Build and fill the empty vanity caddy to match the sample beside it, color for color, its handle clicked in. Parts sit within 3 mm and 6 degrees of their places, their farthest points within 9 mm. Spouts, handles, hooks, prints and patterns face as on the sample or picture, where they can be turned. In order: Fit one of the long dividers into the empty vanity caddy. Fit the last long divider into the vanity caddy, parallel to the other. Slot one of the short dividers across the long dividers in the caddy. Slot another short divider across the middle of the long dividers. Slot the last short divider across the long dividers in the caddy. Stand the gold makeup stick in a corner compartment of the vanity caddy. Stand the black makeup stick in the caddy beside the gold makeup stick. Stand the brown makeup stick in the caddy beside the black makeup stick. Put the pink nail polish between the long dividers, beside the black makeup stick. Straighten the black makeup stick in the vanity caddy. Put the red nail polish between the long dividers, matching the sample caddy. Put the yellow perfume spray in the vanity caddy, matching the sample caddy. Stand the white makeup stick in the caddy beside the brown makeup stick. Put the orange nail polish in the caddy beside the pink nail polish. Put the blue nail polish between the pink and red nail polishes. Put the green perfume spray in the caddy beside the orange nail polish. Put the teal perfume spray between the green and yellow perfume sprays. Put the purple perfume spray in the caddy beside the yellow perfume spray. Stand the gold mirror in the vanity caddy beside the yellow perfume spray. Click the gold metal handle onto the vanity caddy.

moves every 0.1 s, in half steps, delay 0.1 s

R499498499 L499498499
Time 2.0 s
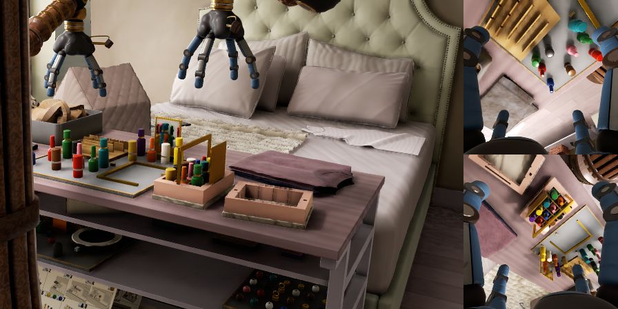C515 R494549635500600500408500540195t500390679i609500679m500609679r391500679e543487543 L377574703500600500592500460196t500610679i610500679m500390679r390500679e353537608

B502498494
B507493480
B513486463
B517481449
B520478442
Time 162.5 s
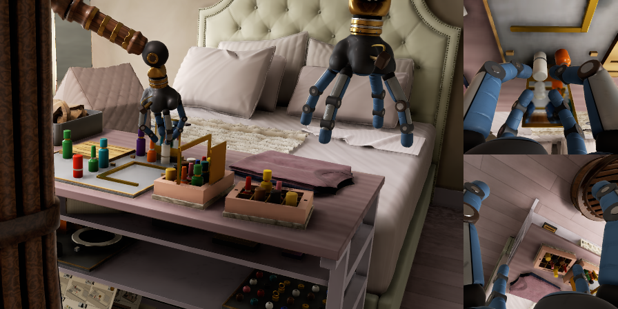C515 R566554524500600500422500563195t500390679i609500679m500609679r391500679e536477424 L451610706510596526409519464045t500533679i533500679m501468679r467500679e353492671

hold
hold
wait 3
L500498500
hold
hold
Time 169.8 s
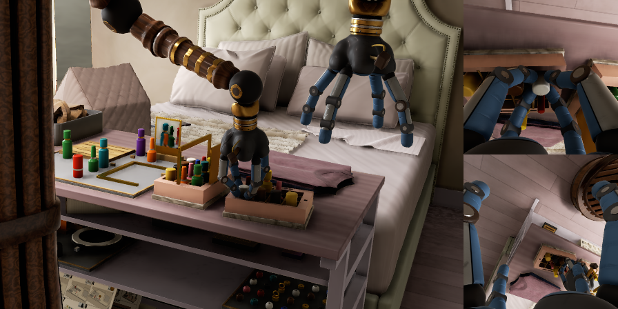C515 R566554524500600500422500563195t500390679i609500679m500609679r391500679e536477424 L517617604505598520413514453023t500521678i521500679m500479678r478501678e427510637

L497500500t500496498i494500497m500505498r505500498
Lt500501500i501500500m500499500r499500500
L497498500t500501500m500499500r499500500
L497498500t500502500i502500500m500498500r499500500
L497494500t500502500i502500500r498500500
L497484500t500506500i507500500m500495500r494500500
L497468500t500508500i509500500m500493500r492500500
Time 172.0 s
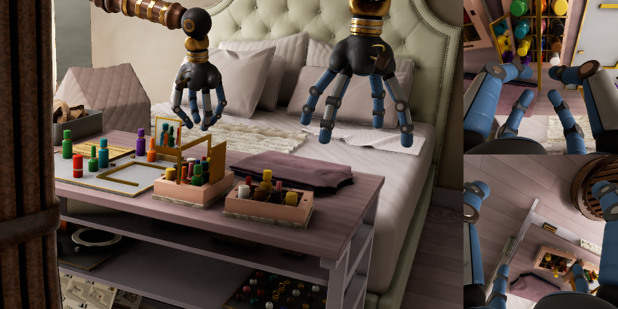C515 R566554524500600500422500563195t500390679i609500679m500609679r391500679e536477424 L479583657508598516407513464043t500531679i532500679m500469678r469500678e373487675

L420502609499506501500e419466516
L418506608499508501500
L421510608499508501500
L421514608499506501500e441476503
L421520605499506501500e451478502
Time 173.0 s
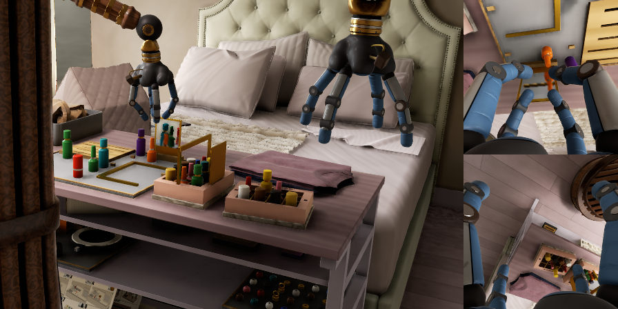C515 R565554524500600500422500563195t500390679i609500679m500609679r391500679e536477424 L441595710508599511404510476043t500531679i532500679m500469678r469500679e345480676

L493554504
L499540496
L499526496
hold
L499502499e510494504
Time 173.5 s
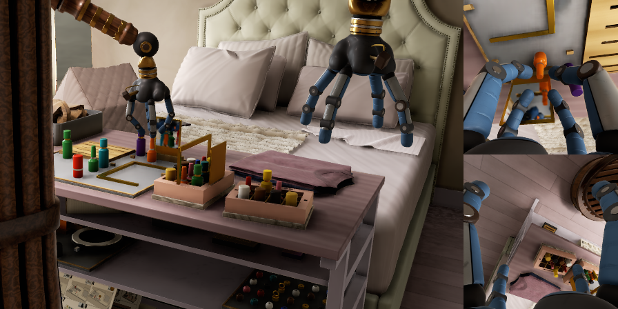C515 R566554524500600500422500563195t500390679i609500679m500609679r391500679e536477424 L439607711507599512403510476043t500531679i532500679m500469678r469500679e347486673

Le510494504
hold
hold
hold
L499512499t500496500i495500499m500504500r504500500
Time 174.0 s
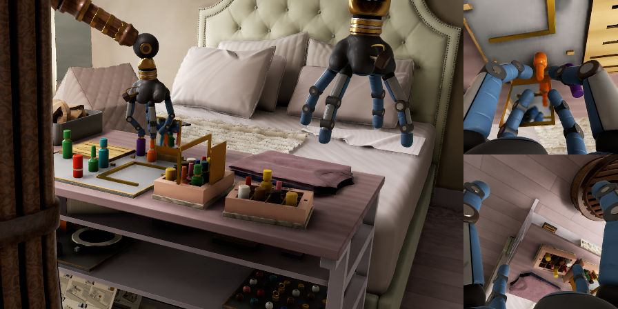C515 R566554524500600500422500563195t500390679i609500679m500609679r391500679e536477424 L440607711508599512403510476043t500531679i532500679m500469678r469500679e348485674

L499526499i495500499
L499530499501500501500t500496500i495500500r504500500
L499526501t500496500i496500500m500504500r505500500
L499520499t500496500i496500500m500504500
L497514497t500496500i495500500m500504500r505500500
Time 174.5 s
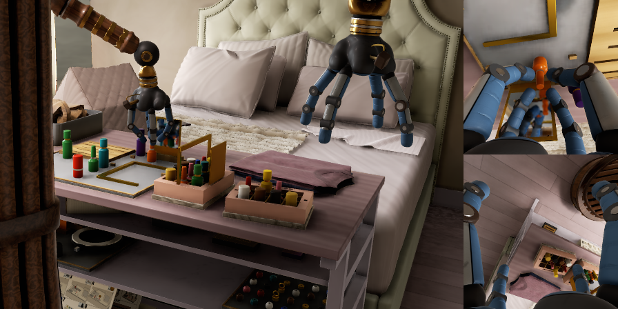C515 R566554524500600500422500563195t500390679i609500679m500609679r391500679e536477424 L440614711507599512403510476032t500525679i525500679m500474679r474500679e351490672

Lt500496500i496500500m500504500r505500500
Lt500496500i496500500m500504500r505500500
Lt500496500i495500500m500504500r505500500
Lt500496500i495500500m500505500r505500500
Lt500496500i495500500m500505500r505500500
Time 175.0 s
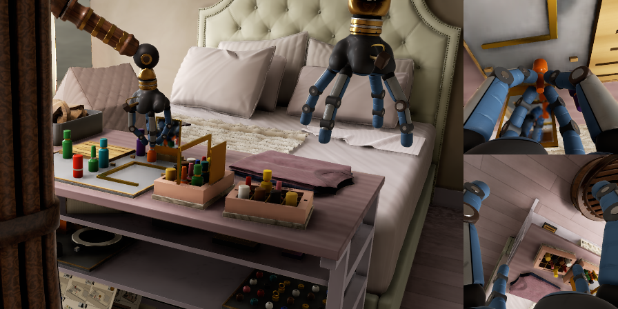C515 R566554524500600500422500563195t500390679i609500679m500609679r391500679e536477424 L440615711507599512403510476020t500519679i519500679m500480679r481500679e351490672

Lt500496500i495500500m500505500r505500500
Lt500496500i495500500m500505500r505500500
Lt500496500i495500500m500505500r506500500
L497498500t500495500i500500499m500500499r501500499
L497488500t500497498i493500496m500506496r507500496
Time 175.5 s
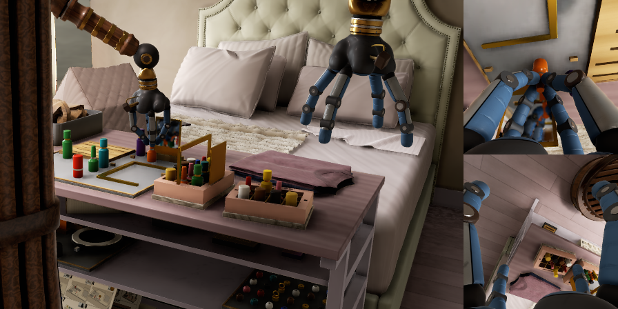C515 R566554524500600500422500563195t500390679i609500679m500609679r391500679e536477424 L440614711507599512403510476011t500514680i516500680m500484680r485500681e351490672

L499472499t500492494i484500490m500515491r515500490
L500446500t500487491i477500486m500523487r523500486e489470514
L499426499t500486491i477500485m500522486r523500485e482456518
L496412499i478499486m500521487e479452518
L499410499r522499486e482452516
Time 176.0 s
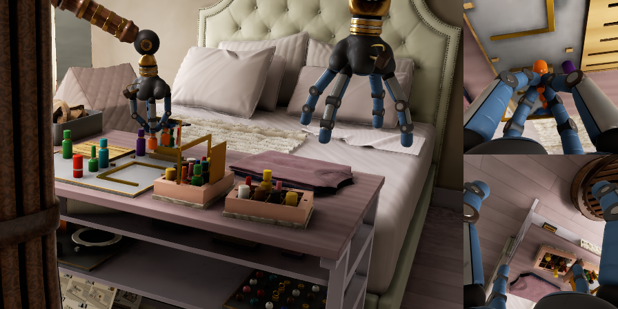C515 R566554524500600500422500563195t500390679i609500679m500609679r391500679e536477424 L440599711507599513403510476008t500513678i514501678m500486678r486500679e345481675

L506420494e489456514
L513434484497498500500
L537444463497496500500
L559448443500496500500
L578458425500494500500e559494514
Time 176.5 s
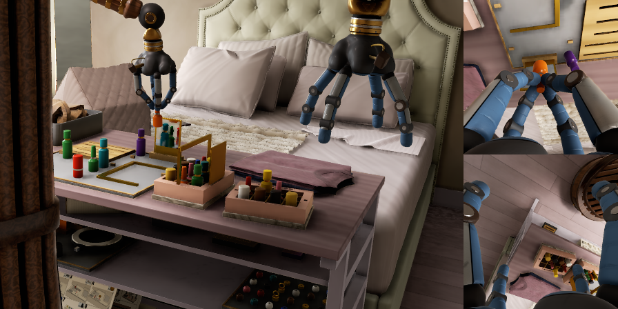C515 R565554524500600500422500563195t500390679i609500679m500609679r391500679e536477424 L447581704507599512404510474008t500513678i514500679m500486678r486500679e346474678

L587466415499494501500e578500513
L593474409499494501500e588508508
L593480409499494501500e593512503
L592484408497492500500e596516497
L590488409499492499500e599518491
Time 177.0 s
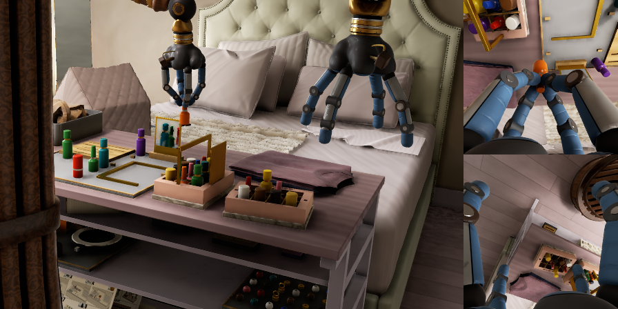C515 R566554524500600500422500563195t500390679i609500679m500609679r391500679e536477424 L473574680505599512406509468008t500513678i514500679m500486678r486500679e369475680

L592492411499494499500e605520486
L592494411500494500500e607518480
L592496408500494500500e609518473
L592500408499494499500e607518466
L592502411499494499500e609516459
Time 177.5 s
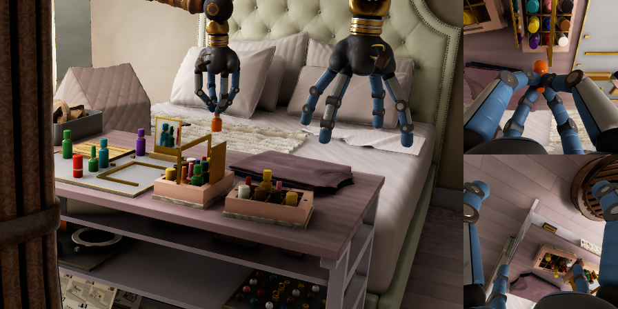C515 R566554524500600500422500563195t500390679i609500679m500609679r391500679e536477424 L499573655504599511408508462008t500513678i514500678m500486678r486500679e398480674

L592504411499494499500e610514452
L590506409499494499500e609514445
L590508409500492497500e607510437
L590512409500492497500
L592516411500494497500
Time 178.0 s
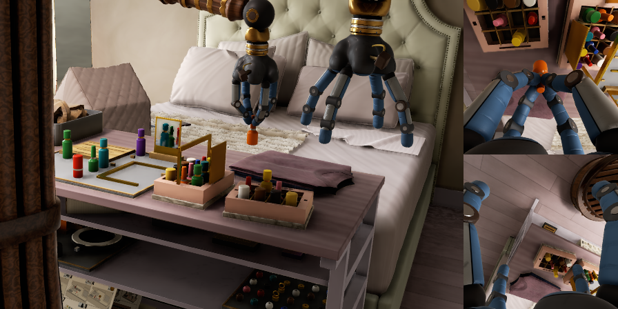C515 R566554524500600500422500563195t500390679i609500679m500609679r391500679e536477424 L526576630502599511411507455008t500513678i514500678m500486678r486500679e428483658

L589524413499494499500e596510412
L583528419500494497500e592504408
L571534429500496497500e580508408
L556540443500496497500e561512414
L534550466e541518431
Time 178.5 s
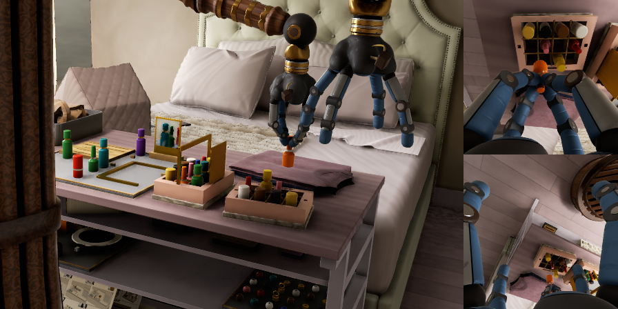C515 R566554523500600500422500563195t500390679i609500679m500609679r391500679e536477424 L547585609501599510414506450008t500513678i514500678m500486678r486500679e451486634

L516556484
L503558497
L499552501
L497538503
L496524501
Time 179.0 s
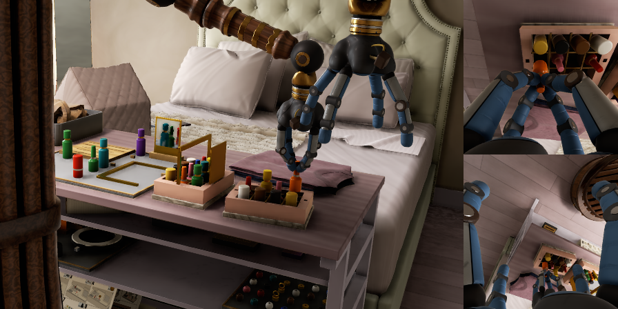C515 R566554524500600500422500563195t500390679i609500679m500609679r391500679e536477424 L550600607502599510414507450008t500513678i514500678m500486678r486500679e454492624

hold
L497500500
hold
hold
L496508499m500520488
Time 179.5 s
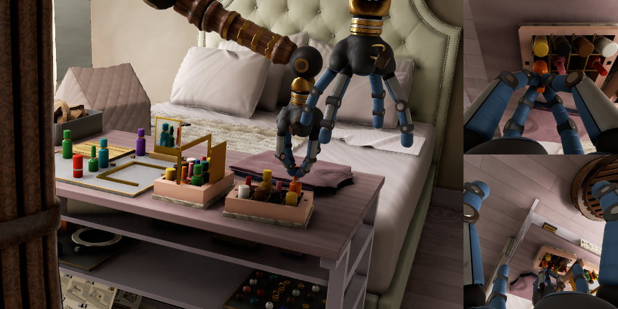C515 R566554524500600500422500563195t500390679i609500679m500609679r391500679e536477424 L550602607502599510414507450008t500513678i514500678m500486678r486500679e453492623

L494520497
L494530497
L496534499
L494532500
L496524499
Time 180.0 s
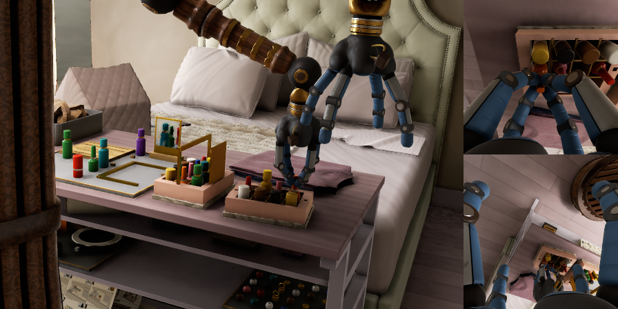C515 R566554524500600500422500563195t500390679i609500679m500609679r391500679e536477424 L550610606502599510414507450008t500513678i514500678m500486678r486500679e454496617

L496516501
L496510499
L497504500
L496502499
hold
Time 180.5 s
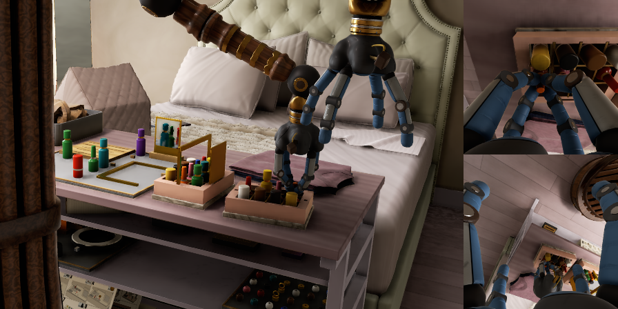C515 R566554524500600500422500563195t500390679i609500679m500609679r391500679e536477424 L550613607502599510414507450008t500513678i514500678m500486678r486500679e455497614

hold
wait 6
L494498500t500493496i488499494m500510495r511499494
Lt500499500i499500500m500501500r501500500
Lt500501500i501500500m500499500r499500500
L496498499t500502500i502500500m500499500r499500500
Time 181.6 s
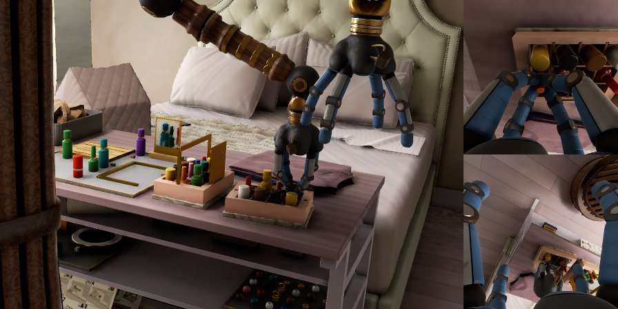C515 R566554524500600500422500563195t500390679i609500679m500609679r391500679e536477424 L550613607502599510414507450010t500514678i515500679m500484679r485500679e455497615

L496498499t500502499i502500499m500498499r498500499
L496494499t500503499i503500499m500498499r498500499
L496482499t500509500i509500499m500491499r490500499e507488504
L497468500t500511501i511500500m500489500r488500500
L497448500m500491501r490500501
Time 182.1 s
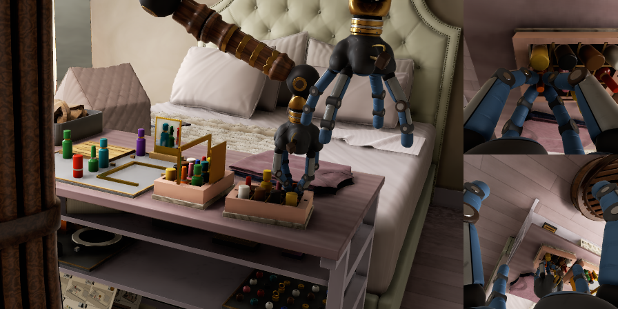C515 R566554524500600500422500563195t500390679i609500679m500609679r391500679e536477424 L550611607503599510414507450022t500521678i521500678m500479678r480500678e454495618

L493434501i505500501
L484432504
L473440510499500501500e483478548
L446450520e463486568
L417462530e437498584
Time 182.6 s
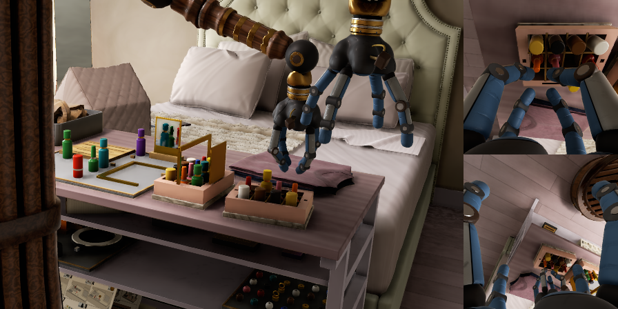C515 R566554524500600500422500563195t500390679i609500679m500609679r391500679e536477424 L546595608503599510414508450035t500527679i528500679m500472679r472500679e447490634

L391470538e415506591
L379476546497500503500e404506588
L373484546e397508578
L373488546497500503500e394506570
L374492544e391504561
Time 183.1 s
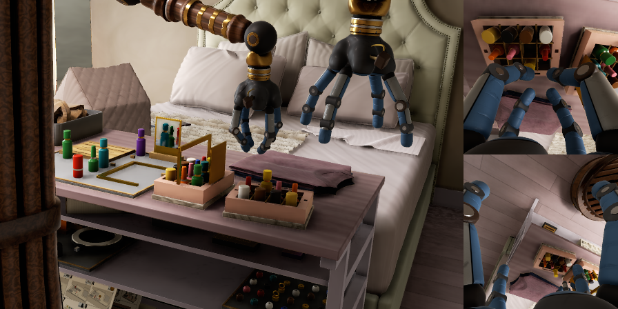C515 R566554524500600500422500563195t500390679i609500679m500609679r391500679e536477424 L515588619503600509414507450035t500527679i528500679m500472679r472500679e419492659

L374496547497498503500e390500554
L373498546e388496547
L373498546496500504500e387492543
L374500547e386488536
L373500548e384484529
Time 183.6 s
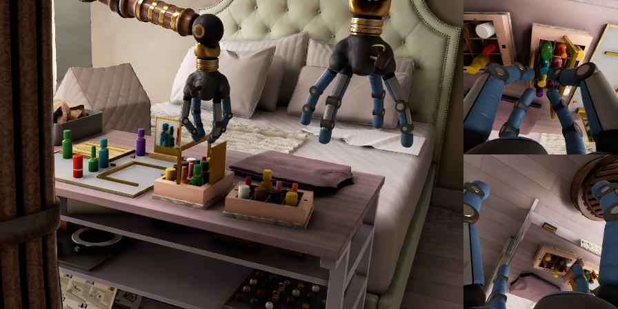C515 R566554524500600500422500563195t500390679i609500679m500609679r391500679e536477424 L482587631503600507414506450035t500527679i528500679m500472679r472500679e385491672

L373502546e383480522
L373504546497500503500e381476514
L374506547e381470509
L374506547e383464505
L374506544497500503500e384462497
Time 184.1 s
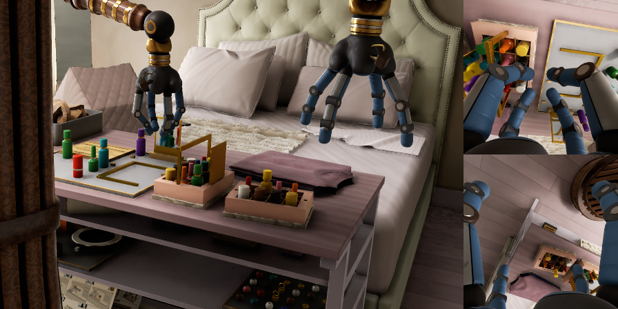C515 R566554524500600500422500563195t500390679i609500679m500609679r391500679e536477424 L448588644502600505414505450035t500527679i528500679m500472679r472500679e351483675

L376506546e385458490
L374508547e391454485
L376510546499500501500e397452479
L376512546497500503500e401450475
L376512546e408448471
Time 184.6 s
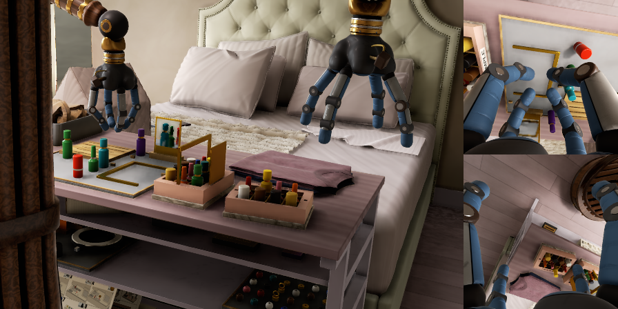C515 R566554524500600500422500563195t500390679i609500679m500609679r391500679e536477424 L414591656501600504414503450035t500527679i528500679m500472679r472500679e319471670

L377514544e416450468
L377514544497500500500e421450463
L377516544e432454463
L377518544499500501500e436458462
L381520543e433490445
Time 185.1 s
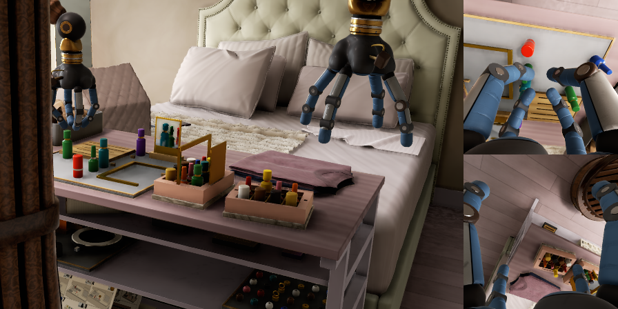C515 R565554524500600500422500563195t500390679i609500679m500609679r391500679e536477424 L380595668501600502413502450035t500527679i528500679m500472679r472500679e298458659

L387522540499498501500e440496446
L400524536
L417526530499500501500
L435526523
L452526517
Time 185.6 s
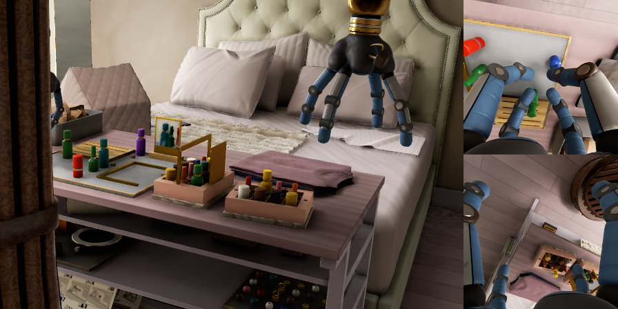C515 R565554524500600500422500563195t500390679i609500679m500609679r391500679e536477424 L353602678500600500414500449035t500527679i528500679m500472679r472500679e287456650

L470522510
L486516503
L493508499
L497502497
hold
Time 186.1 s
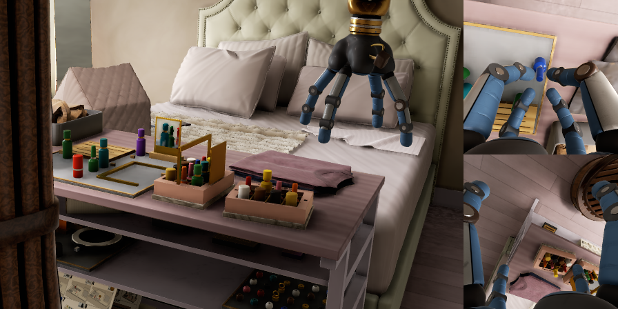C515 R565554524500600500422500563195t500390679i609500679m500609679r391500679e536477424 L347607680500600500414500449035t500527679i528500679m500472679r472500679e287458649

hold
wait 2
L503500500
L504500499
hold
hold
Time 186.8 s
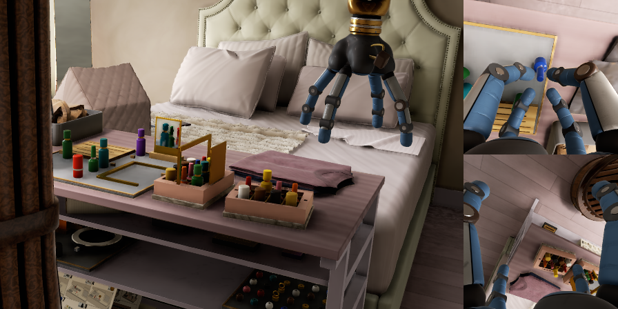C515 R565554524500600500422500563195t500390679i609500679m500609679r391500679e536477424 L348607681500600500414500449035t500527679i528500679m500472679r472500679e287458649

L499512499t500499500i499500500m500502500r502500500
L499526499t500495500i495500500m500505500r505500500
L500532497r506500500
L500528497t500495500i495500500m500505500r506500500
L499520499t500495500i495500500m500505500r506500500
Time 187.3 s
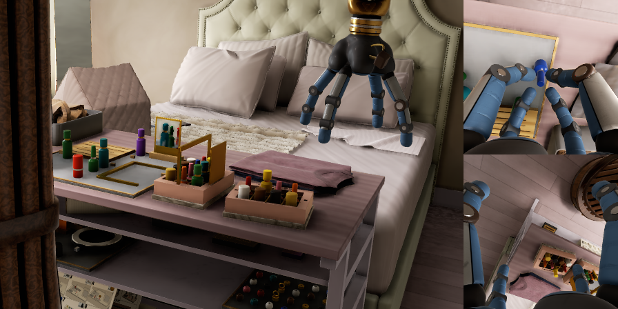C515 R565554524500600500422500563195t500390679i609500679m500609679r391500679e536477424 L348612680500600500414500449027t500523679i524500679m500476679r477500679e289463649

L499512499t500495500i495500500m500505500r506500500
Lt500495500i495500500m500505500r506500499
Lt500495500i494500500m500506500r506500499
Lt500495500i495500500m500506500r506500500
Lt500495500i494500500m500506500r505500500
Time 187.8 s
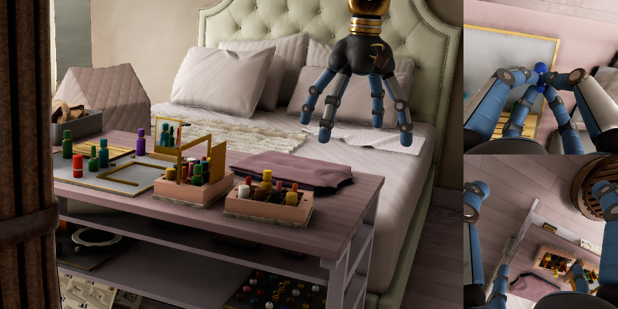C515 R565554524500600500422500563195t500390679i609500679m500609679r391500679e536477424 L348615680500600500414500449013t500516679i517500679m500483680r485500679e289465649

Lt500499500i497500499m500503499r502500499
Lt500494496i490500494m500511494r510500494
L500500497t500488492i482500488m500519488r518500488
L503488497t500485490i477500485m500523485r523500485
L510474496i478500486r522500486e500476508
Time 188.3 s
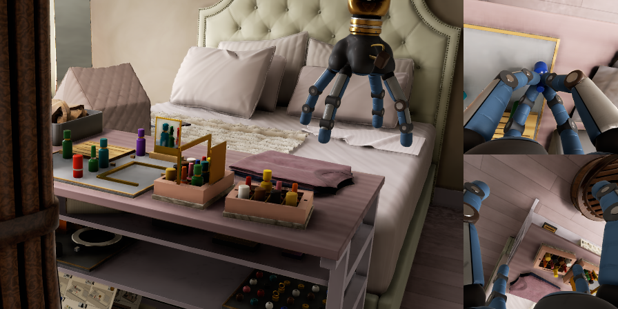C515 R565554524500600500422500563195t500390679i609500679m500609679r391500679e536477424 L348615680500600500414500449009t500514678i515500679m500486679r487500679e289464649

L527458490r521500486
L549450479
L576446469m500521486
L597444462
L609448456
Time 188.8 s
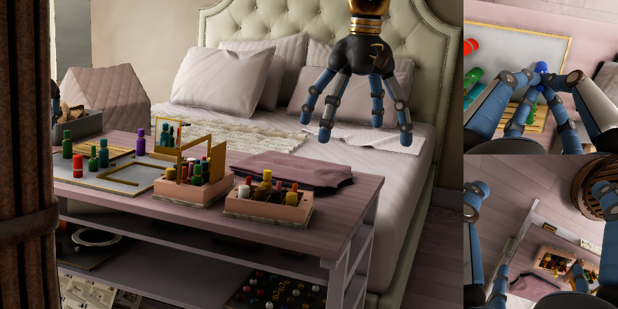C515 R565554524500600500422500563195t500390679i609500679m500609679r391500679e536477424 L362602676500600500414500449008t500514678i515500679m500486679r487500678e291460653

L612454456e547516538
L614458456e555518544
L616460454e564526544
L617464453e572532544
L617466453e582534545
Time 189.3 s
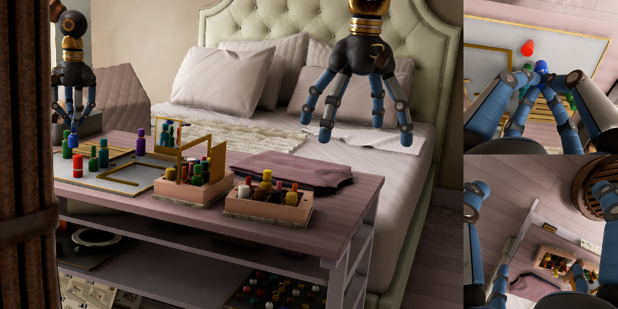C515 R566554524500600500422500563195t500390679i609500679m500609679r391500679e536477424 L393590664500600500414500449008t500513678i514500679m500487678r488500678e307466664

L617468453
L617468453
L616470454
L617472453e610536531
L617474453e617530527
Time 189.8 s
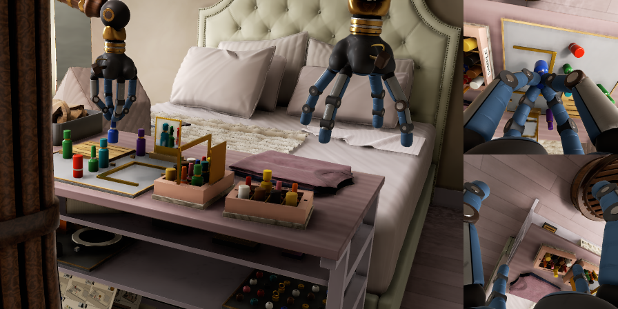C515 R566554524500600500422500563195t500390679i609500679m500609679r391500679e536477424 L426582651499600500414499449008t500513678i514500679m500487678r488500678e334477674

L617474453e620526521
L617476453e622526514
L617478453e624526505
L617478453e626520498
L617480453e627514491
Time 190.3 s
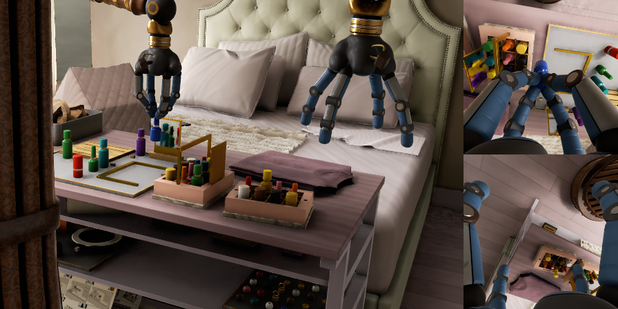C515 R566554524500600500422500563195t500390679i609500679m500609679r391500679e536477424 L459575639499600500414499449008t500513678i514500679m500487678r488500678e369483677

L616482454e626510484
L617484456e624508477
L617486453m500520488r519500488e623506470
L619488454e622502463
L619492454e617498456
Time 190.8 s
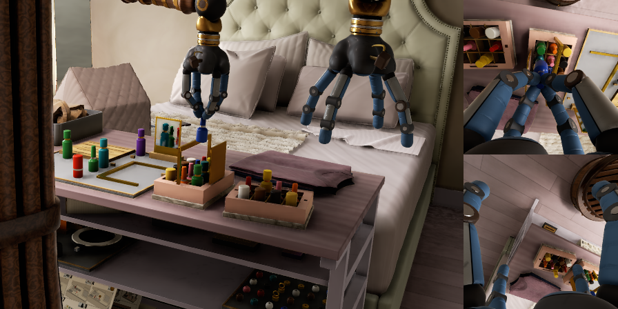C515 R566554524500600500422500563195t500390679i609500679m500609679r391500679e536477424 L493571626498600500414499449008t500513678i514500679m500487678r488500678e404485670

L616496454e613496449
L607502457e603496445
L597508464e592496445
L579518471e573498449
L559528480
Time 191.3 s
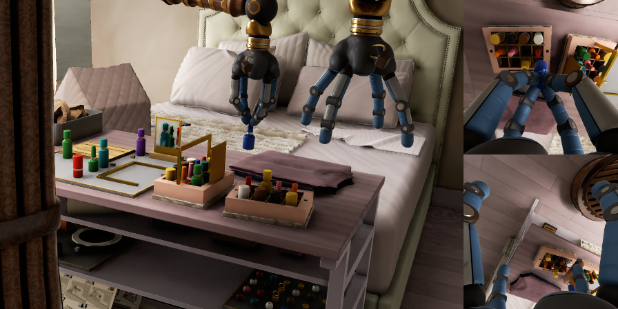C515 R566554524500600500422500563195t500390679i609500679m500609679r391500679e536477424 L523573614498600500414498449008t500513678i514500679m500486678r488500678e431484655

L532546490
L510564499
L499578504
L496582504e504532473
L496572501e506526475
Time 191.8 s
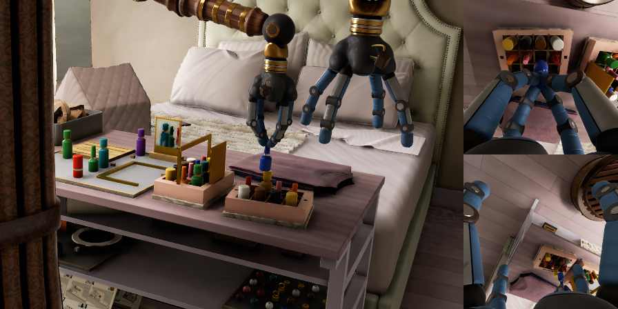C515 R566554524500600500422500563195t500390679i609500679m500609679r391500679e536477424 L530589612499600500414499449008t500513678i514500679m500486678r488500678e436491646

L497556503e503522477
L496540501e501518482
L496524501e504510487
L496510501
hold
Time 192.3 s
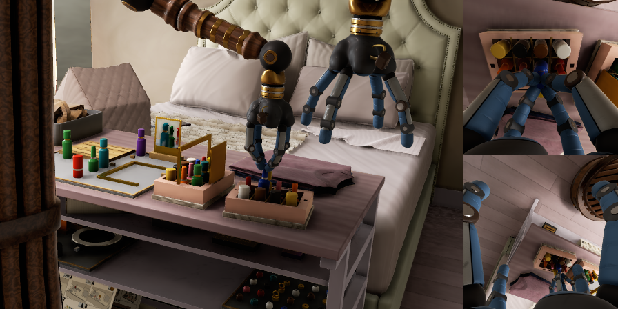C515 R566554524500600500422500563195t500390679i609500679m500609679r391500679e536477424 L530602612499600500414500449008t500513678i514500679m500486678r487500678e436495643

hold
hold
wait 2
L496496499
hold
L494498500
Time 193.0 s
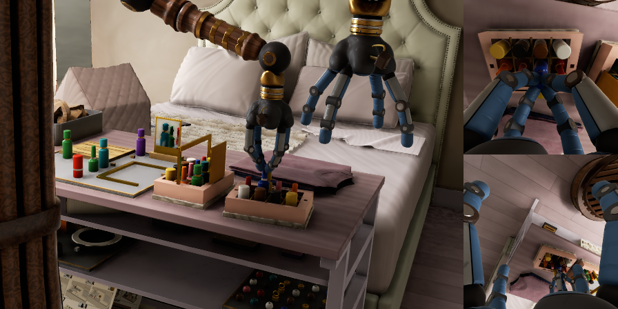C515 R566554524500600500422500563195t500390679i609500679m500609679r391500679e536477424 L530601612500600500414500449008t500513678i514500679m500486678r487500678e436495643

hold
hold
L499508499i478501486m501519488r519501488
L499520499
L499526499
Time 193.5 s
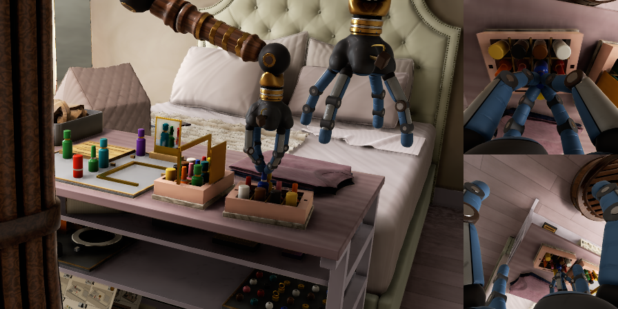C515 R566554524500600500422500563195t500390679i609500679m500609679r391500679e536477424 L530604612499600500414500449008t500513678i514501679m500486678r488500678e436497642

L499526501
L497524500
L494520500
L496512499
L497506500
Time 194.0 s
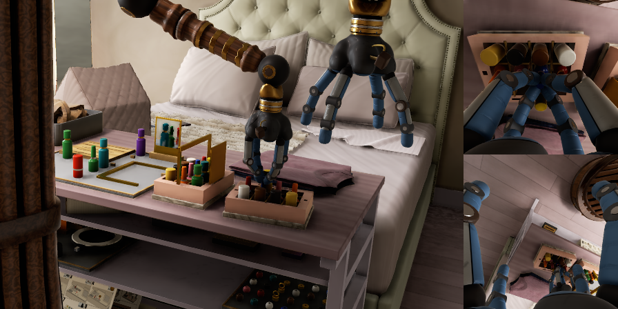C515 R566554524500600500422500563195t500390679i609500679m500609679r391500679e536477424 L530610612499600500414500449008t500513678i514501679m500486678r488500678e437499639

L497502500
L497500500
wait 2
L497498500t500489494i483501490m501515492r514501492
Lt500496498i494500497m500505497r505500497
Lt500501500i501500500m500499500r499500500
Lt500501500i501500500m500499500r499500500
